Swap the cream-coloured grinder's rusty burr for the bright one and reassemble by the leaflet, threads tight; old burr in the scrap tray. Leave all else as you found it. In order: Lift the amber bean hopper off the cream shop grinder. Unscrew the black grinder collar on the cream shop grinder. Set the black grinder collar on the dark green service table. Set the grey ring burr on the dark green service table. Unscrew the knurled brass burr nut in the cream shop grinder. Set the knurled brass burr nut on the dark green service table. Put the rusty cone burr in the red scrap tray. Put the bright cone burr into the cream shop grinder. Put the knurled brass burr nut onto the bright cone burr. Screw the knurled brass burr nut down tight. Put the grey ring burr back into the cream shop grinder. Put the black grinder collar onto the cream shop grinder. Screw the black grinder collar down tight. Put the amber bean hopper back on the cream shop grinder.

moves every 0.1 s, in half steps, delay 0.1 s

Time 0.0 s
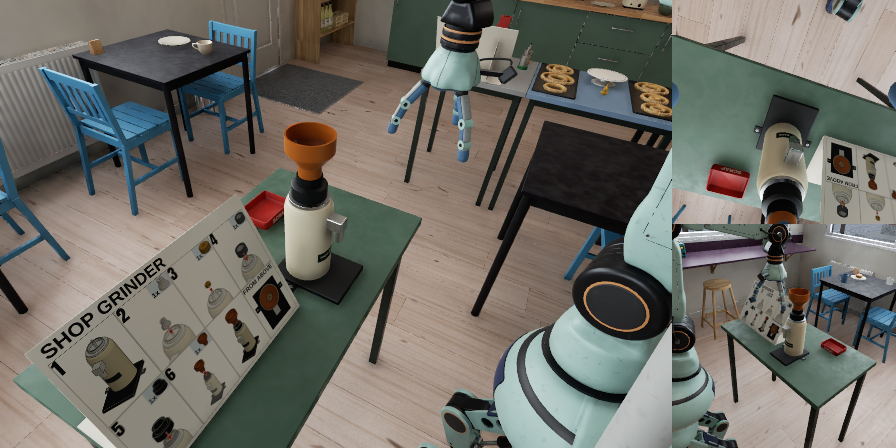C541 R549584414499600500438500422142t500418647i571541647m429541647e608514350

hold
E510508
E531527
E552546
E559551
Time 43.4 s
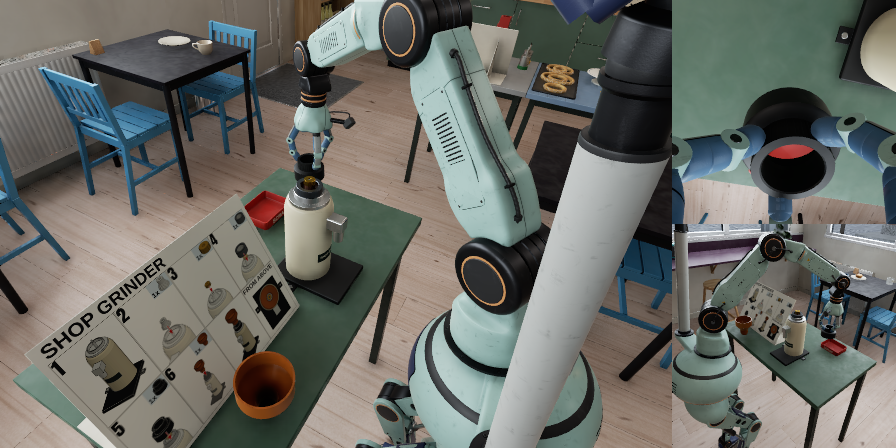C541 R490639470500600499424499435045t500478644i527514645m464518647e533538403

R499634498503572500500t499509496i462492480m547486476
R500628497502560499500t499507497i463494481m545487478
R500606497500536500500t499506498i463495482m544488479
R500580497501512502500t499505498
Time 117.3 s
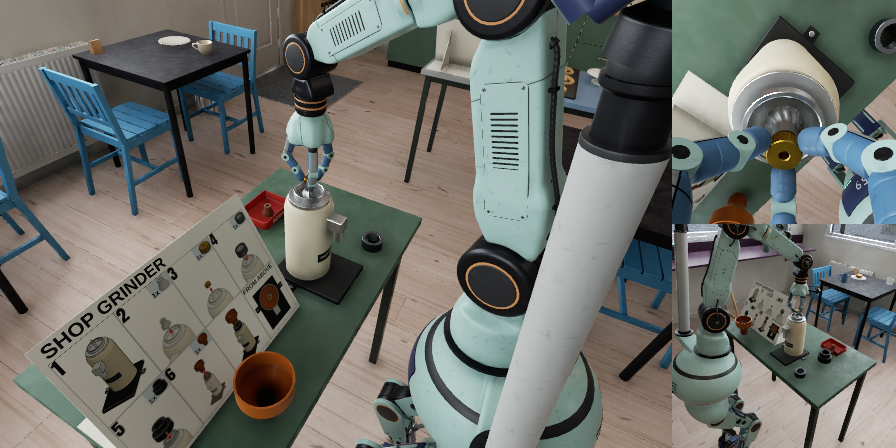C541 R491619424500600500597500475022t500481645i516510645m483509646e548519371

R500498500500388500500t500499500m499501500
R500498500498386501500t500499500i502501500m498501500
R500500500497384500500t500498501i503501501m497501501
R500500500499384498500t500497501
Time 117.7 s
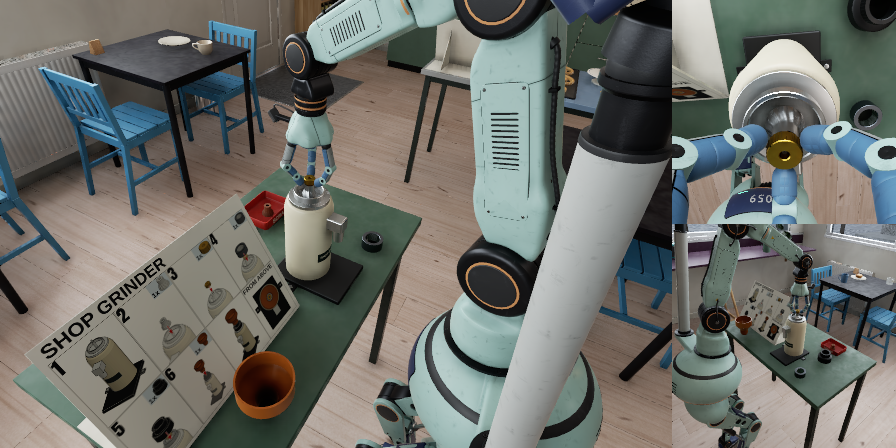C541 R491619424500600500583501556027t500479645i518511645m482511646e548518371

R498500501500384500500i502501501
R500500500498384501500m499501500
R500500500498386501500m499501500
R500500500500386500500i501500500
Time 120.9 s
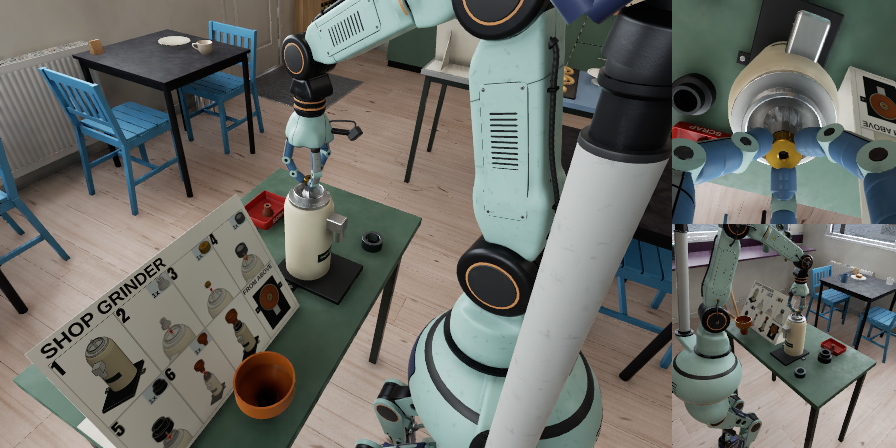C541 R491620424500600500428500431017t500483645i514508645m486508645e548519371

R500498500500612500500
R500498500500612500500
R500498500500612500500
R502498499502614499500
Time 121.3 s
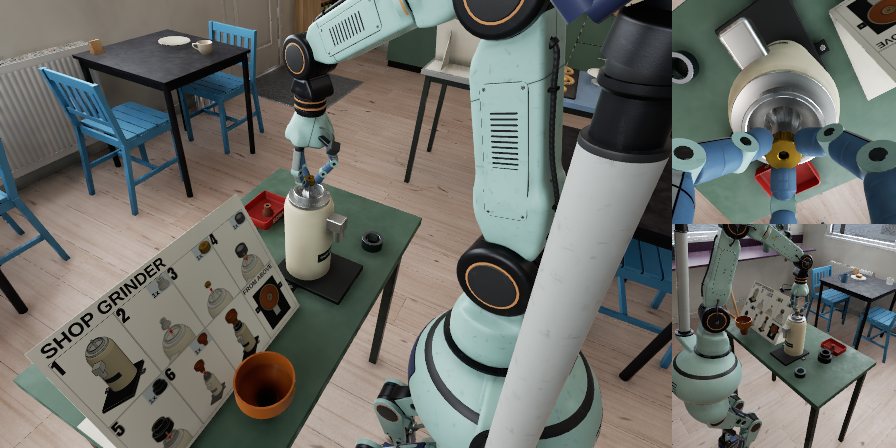C541 R491620424500600500400500508017t500483645i514508645m486508645e548519371

R500498500502614499500
R500498500500612500500
R502498499501612502500
R500498500501612502500
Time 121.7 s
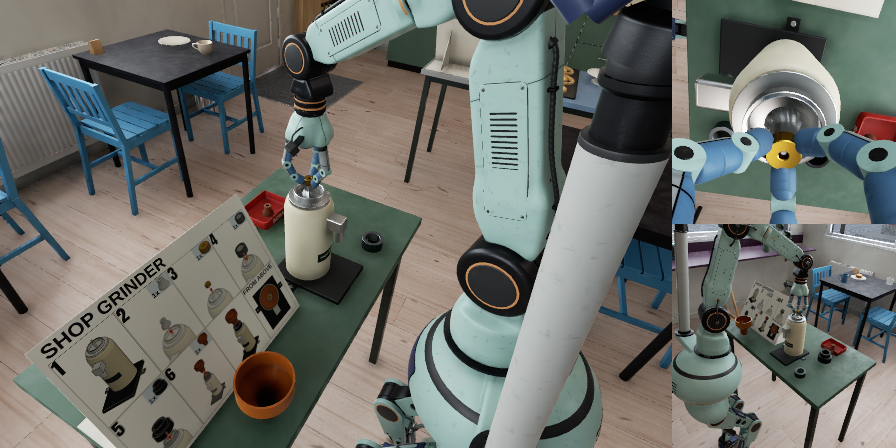C541 R491620424500600500441500580017t500483645i514508645m486508645e548519371

R500498500500612500500
R500498500500612500500
R499498498502614499500
R499498498502612499500
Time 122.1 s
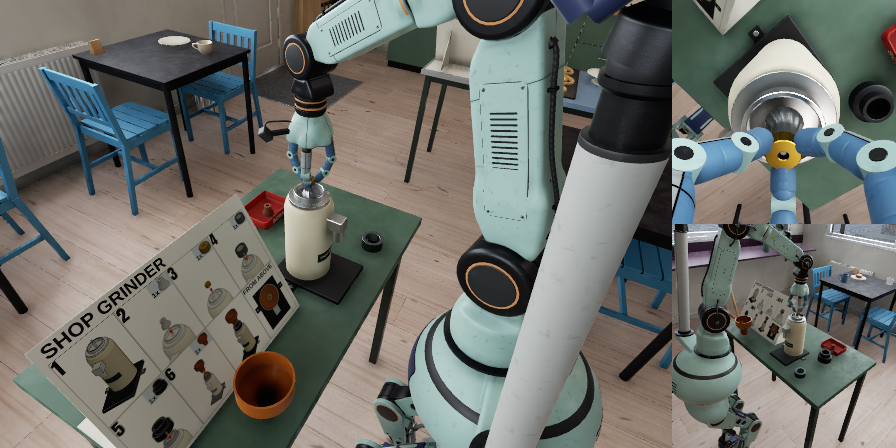C541 R491620424500600500521500598017t500483645i514508645m486508645e548519371

R500498500502612499500
R500498500501614502500
R499498498501614502500
R500498500502612499500
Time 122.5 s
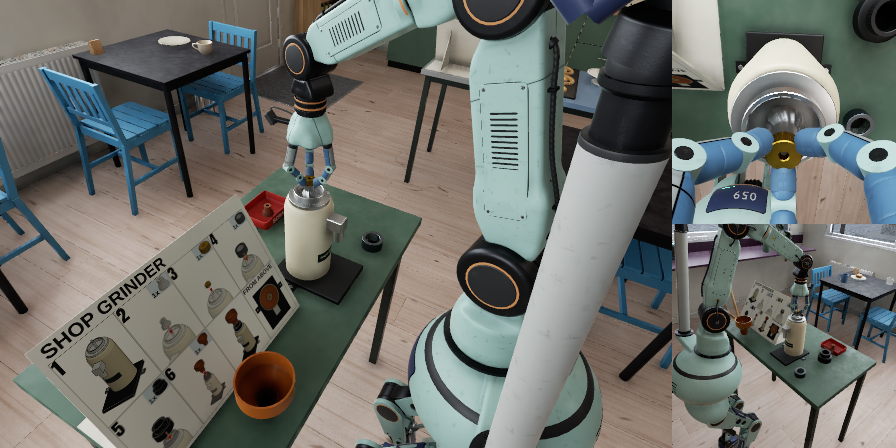C541 R491620424500600500588500548017t500483645i514509645m486508645e548519371

R500498500502612499500
R500498500502608499500
R500498500500592500500
R500498500500570500500
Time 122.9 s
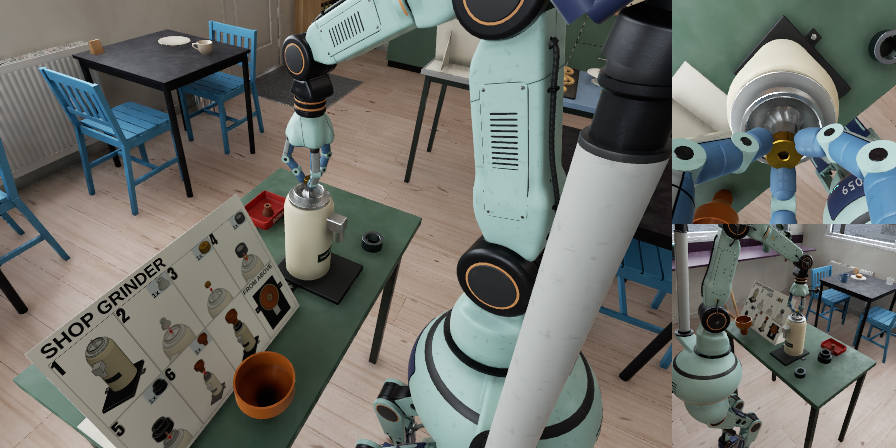C541 R491620424500600500595500469017t500483645i514508645m486508645e548519371

R500498500500540500500
hold
hold
hold
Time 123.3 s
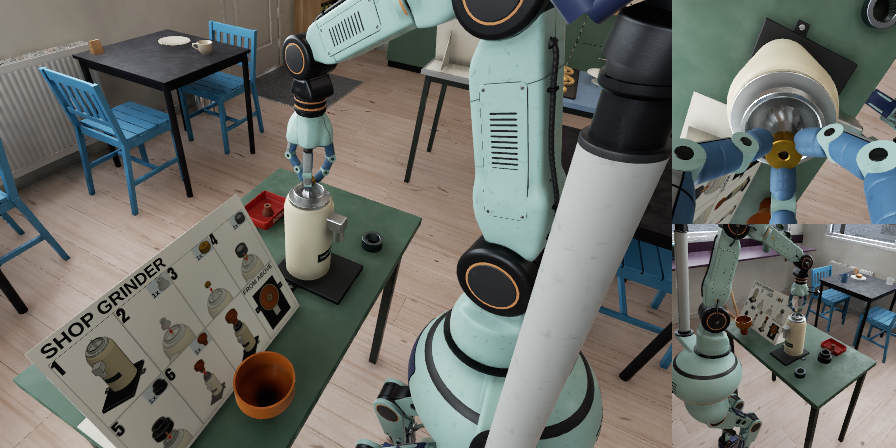C541 R491620424500600499585500447017t500483645i514508645m486508645e548519371

hold
Ri473483479m529484478
R500496500
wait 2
R500496500500498500500t500512494i485490491m516491491
R500496500500492500500t500499500i499500500m501500500
R500498500500472500500t500498500i502501500m498501500
R500498500500446500500t500496500i503502500m497502500
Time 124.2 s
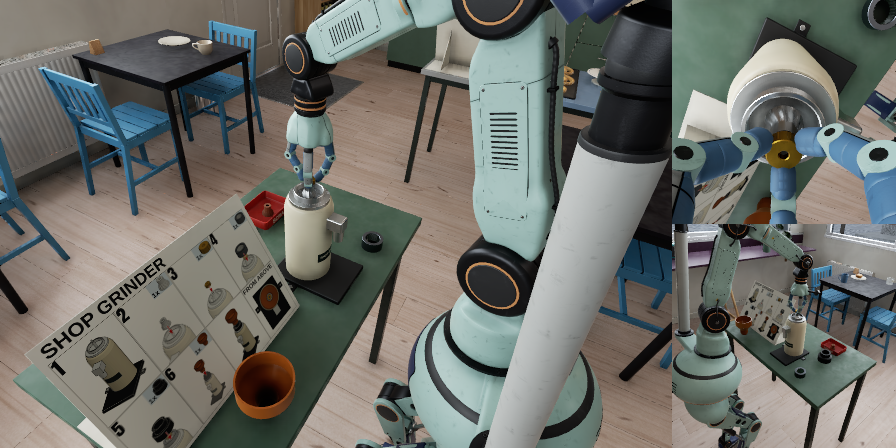C541 R491619424500600499586500449019t500482646i515509646m485508646e548519371

R500500500500418500500i503501499m498502499
R500500500500396500500
R500500500498386501500i502501500m498502500
R500500500498386501500t500498501i502501501m497502501
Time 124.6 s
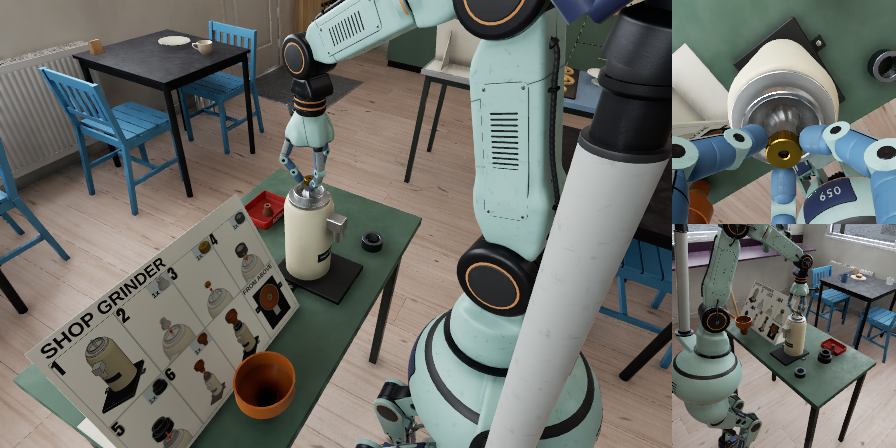C541 R491619424500600500600500505026t500479646i518511645m482510646e548519371

R500500500500386500500i502501501
R500500500500384500500t500498501i502501501
R500500500499382498500
R500500500499384498500t500499500
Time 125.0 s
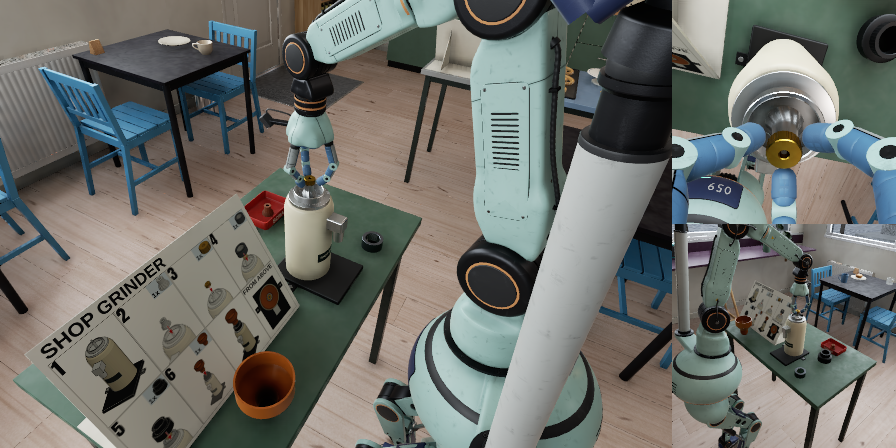C541 R491619424500600500561500579030t500477646i520512646m480512646e548518371

R500500500498384501500t500499500i501500500
R500500500498384501500
R500500500499384498500
R500500500499384498500
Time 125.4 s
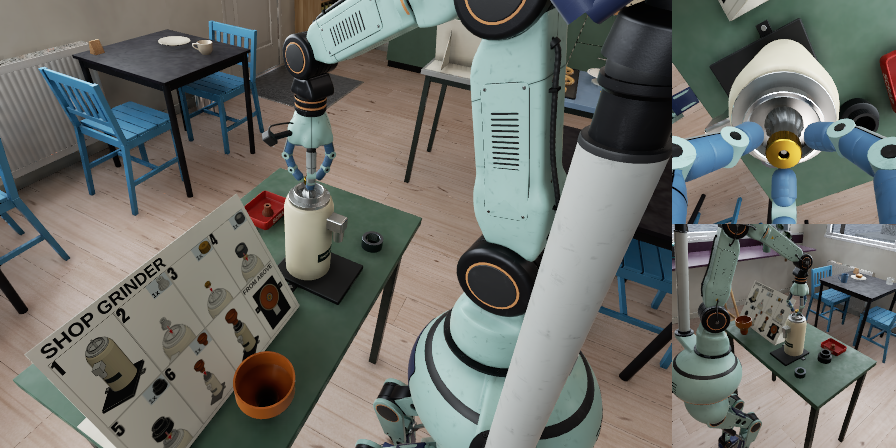C541 R491619424500600500478500598032t500476647i521512646m480512646e548518371

R500500500498384501500
R500500500498386501500
R500500500500384500500
R500500500500382500500
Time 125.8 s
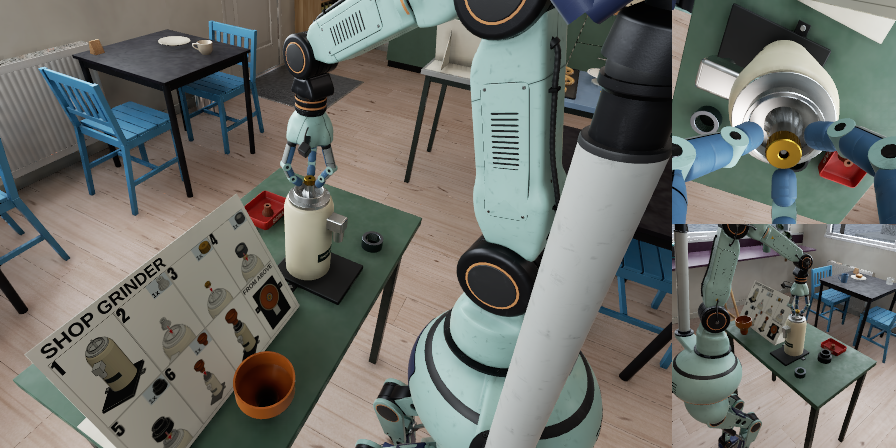C541 R491619424499600500411500546032t500476647i521512646m480512646e548518371

R500500500499384498500
R500500500499386498500
R500500500500384500500
R500500500500384500500
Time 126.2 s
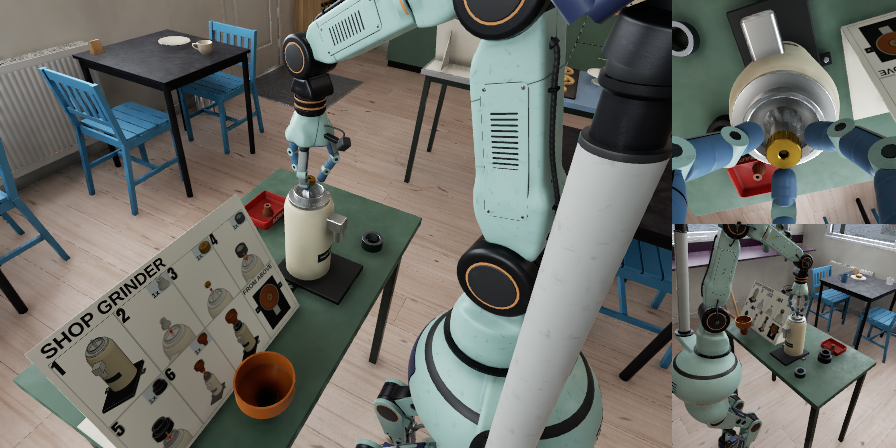C541 R491619424500600500408500461032t500476647i521512646m480512646e548519371

R500500500500384500500
R500500500498392501500
R500500500500432500500
hold
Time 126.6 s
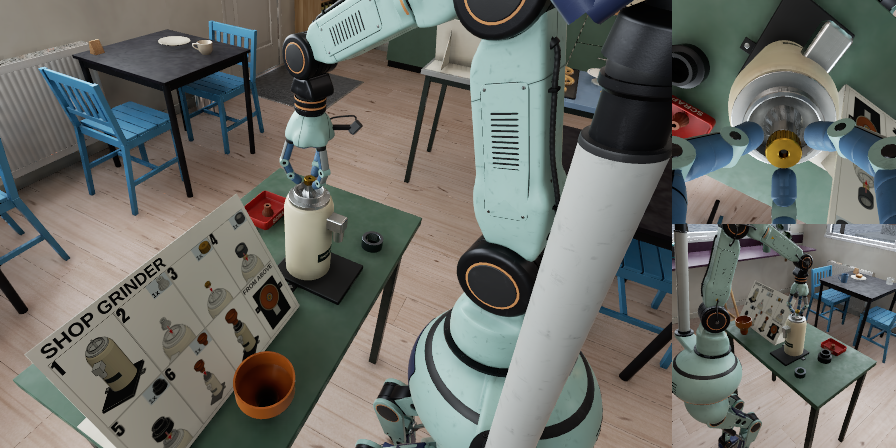C541 R491619424500600500470500405032t500476647i521512646m480512646e548518371

hold
hold
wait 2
R500502500
hold
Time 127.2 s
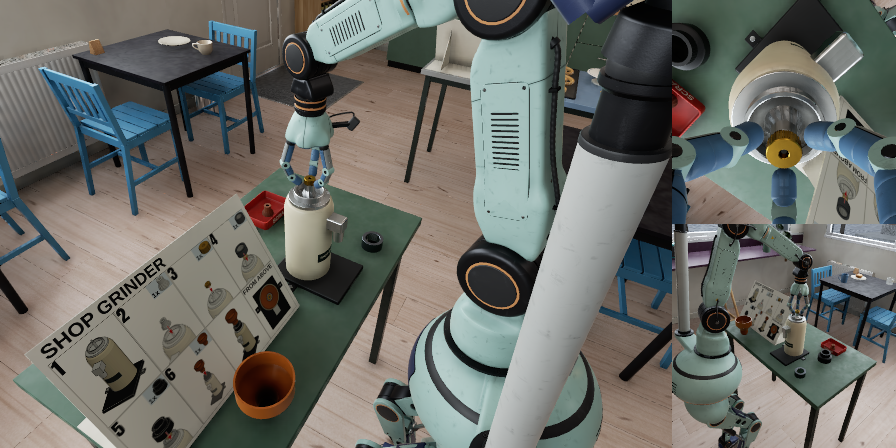C541 R491619424500600500479500402032t500476647i521512646m480512646e548518371

hold
hold
R500500500499484498500t500505500i496498500m504498500
R500500500497470500500
R500500500498476501500t500505500i496498500m504497500
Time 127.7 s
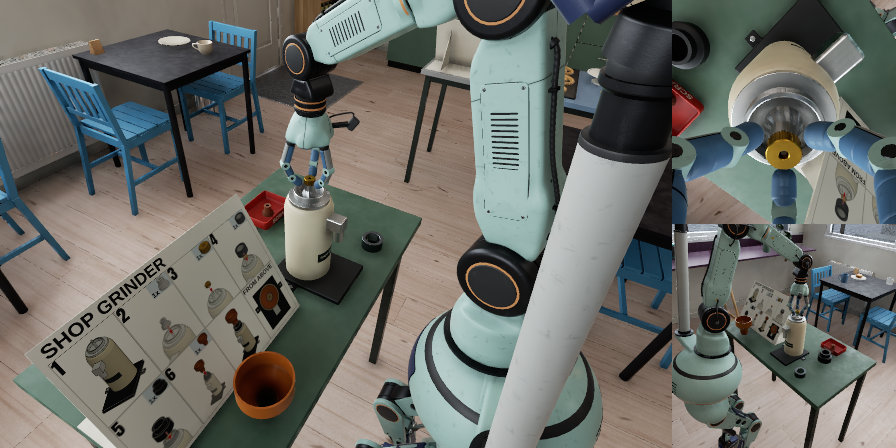C541 R491620424500600500484500401031t500477647i520512646m480512647e548519371

Rt500505500i496498500m504497500
R500500500500500500500i496498500m504498500
R500500500500510500500t500504498i495497498m506497497
R500500500502534499500t500512493i485491491m516491490
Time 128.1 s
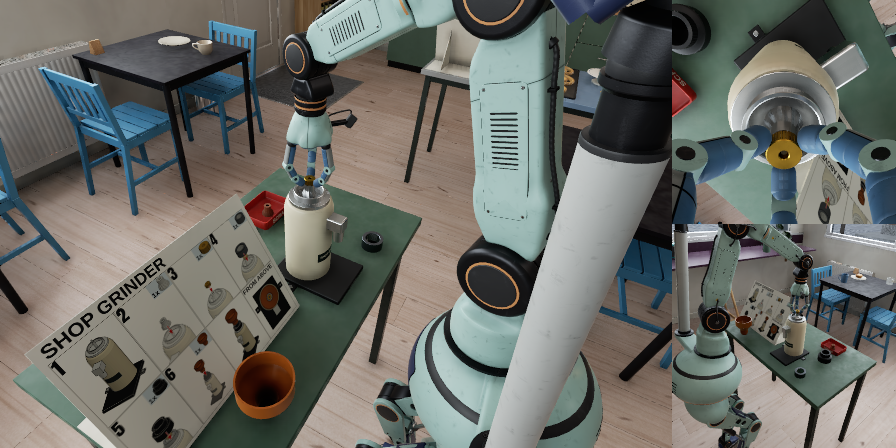C541 R491619424500600499494499400021t500482647i516510647m484509647e548519371

R500500500502560499500t500517491i480488487m520488487
R500500500500586500500t500517491i480489487m520487487
R502498499501604502500t500518490i478488485m521486485
R502498499501612502500t500521488i475487482m524485482
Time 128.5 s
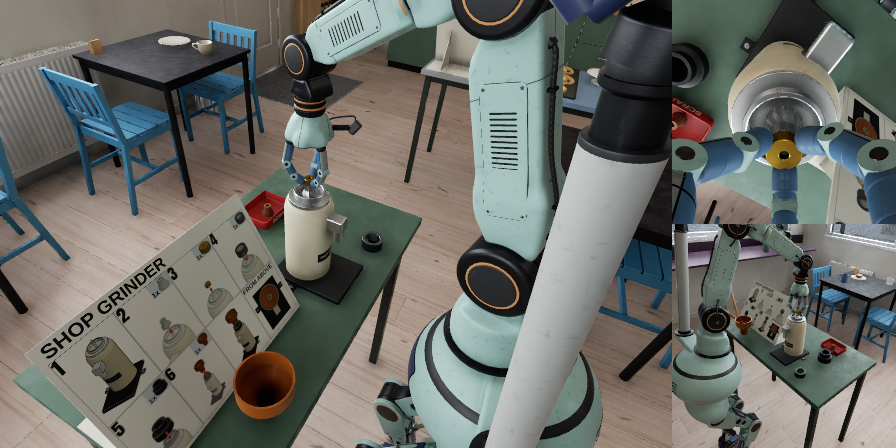C541 R491620424500600500453500412018t500483646i515508646m486509646e548519371

R500498500500612500500t500523487i473485480m527483479
R500498500500614500500t500524486i472484479m529483478
R500498500500614500500
R500498500500612500500
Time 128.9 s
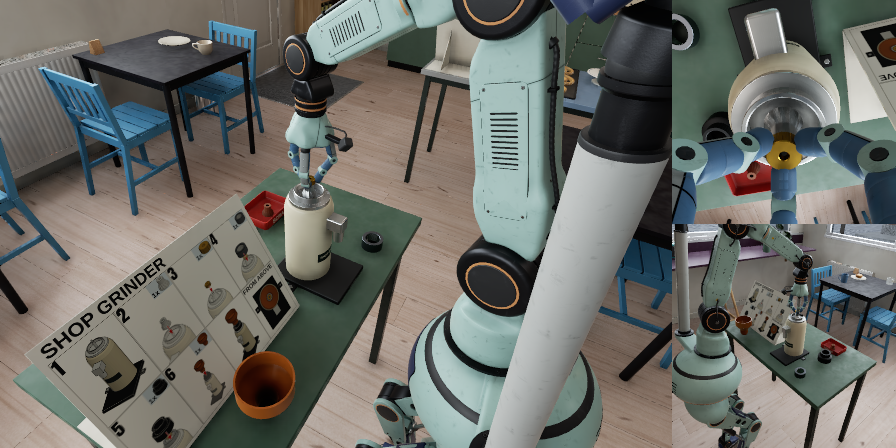C541 R491620424500600500403500477017t500484646i514508645m486508645e548519371

R500498500500612500500
R500498500502612499500
R500498500502614499500
R500498500501612502500
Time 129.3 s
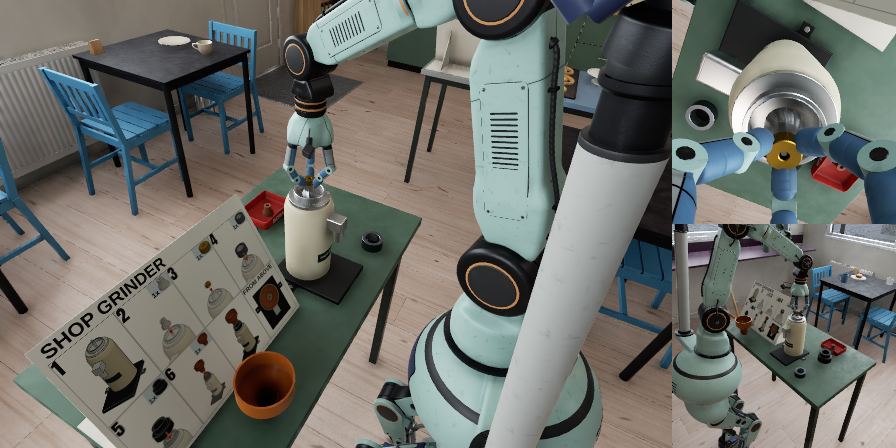C541 R491620424500600500418500558017t500484646i514508645m486508646e548519371

R500498500501612502500
R500498500500612500500
R500498500500614500500
R500498500503614500500
